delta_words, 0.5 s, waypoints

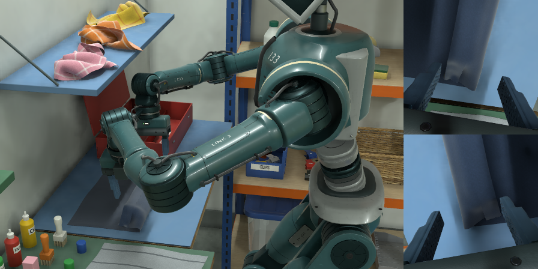R -138 716 1371, 5 98 -19, -98 9 17, 70. L -170 715 1190, 11 98 16, 98 -8 -18, 70. Base. Camera 799, 0 42 91, 100 0 0

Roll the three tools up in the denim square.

R down 23 near 24 tipnear 6 cw 1 tipleft 5 close 14 L right 9 down 23 away 25 tipaway 7 tipleft 3 close 14 B500500500
